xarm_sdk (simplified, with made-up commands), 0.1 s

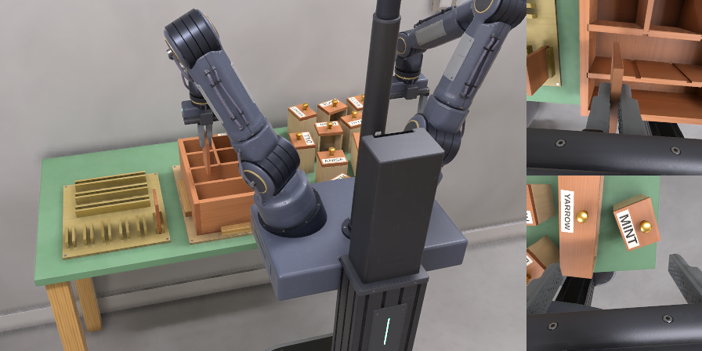R 320 -257 245, 0 0 -100, 1 -100 0, 110. L 355 299 229, 0 1 -100, -1 -100 -1, 8. Base. Camera -1039 509 1147, 78 -21 -59, -26 -97 0
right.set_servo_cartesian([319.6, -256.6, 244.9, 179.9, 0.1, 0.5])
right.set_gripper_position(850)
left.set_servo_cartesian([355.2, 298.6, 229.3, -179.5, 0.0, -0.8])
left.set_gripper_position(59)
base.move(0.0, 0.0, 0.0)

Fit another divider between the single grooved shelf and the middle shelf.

right.set_servo_cartesian([319.8, -256.7, 244.8, 179.9, 0.2, 0.5])
left.set_servo_cartesian([362.7, 263.4, 220.7, -179.9, 0.0, -0.7])
left.set_gripper_position(0)
base.move(0.1, 0.0, 0.0)
